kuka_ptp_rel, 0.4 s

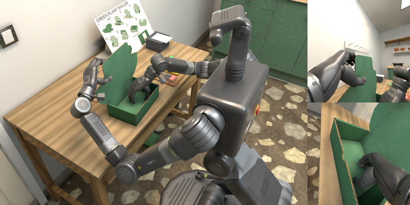R joints 47 28 -46 112 50 -80 7, 454 -46 857, 1 0 -100, 63 78 1, 43, tips 15 21 123, 20 80 125, 4 78 125, -12 78 122, -28 81 109. L joints 42 20 -8 91 110 -59 -25, 533 78 1090, 0 -95 -32, -53 27 -80, 56, tips 15 -11 124, 21 -83 125, 4 -82 125, -12 -83 122, -28 -85 109. Torso joints 255. Base. Camera -131 748 1767, 39 -61 -69, -84 -53 0

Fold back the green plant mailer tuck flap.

R: GRIP(46.0)
L: PTP_REL {A1 0.59, A2 -2.01, A3 2.19, A4 -1.19, A5 1.34, A6 -5.01, A7 -16.73}
L: GRIP(56.0)
